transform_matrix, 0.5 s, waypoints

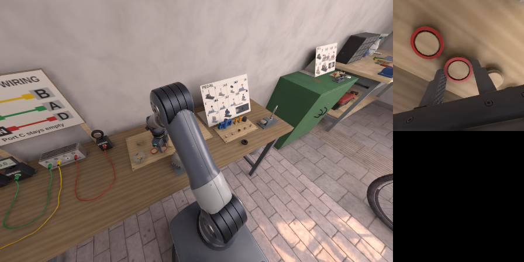R 544 80 22, 0 -1 -100, 77 -64 0, 42. Base. Camera 13 118 688, 62 -31 -72, -45 -89 0
matrix: 0.639 0.769 -0.001 0.544 0.769 -0.639 -0.007 0.080 -0.006 0.004 -1.000 0.022; gripper: 0.042
base: 0.000 0.000 0.000

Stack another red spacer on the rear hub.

matrix: 0.639 0.769 0.000 0.526 0.769 -0.639 -0.003 0.071 -0.002 0.002 -1.000 0.067; gripper: 0.036
